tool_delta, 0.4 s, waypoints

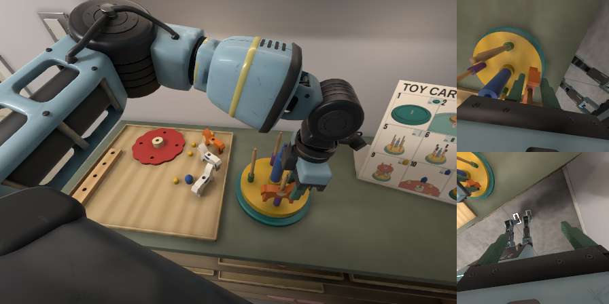R 304 125 6, 0 100 0, 92 0 -39, 110. L 150 361 237, -1 100 1, -8 0 -100, 32. Base. Head 23 46. Camera 489, 0 72 70, 100 0 0

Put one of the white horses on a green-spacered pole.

L490497431500500495500
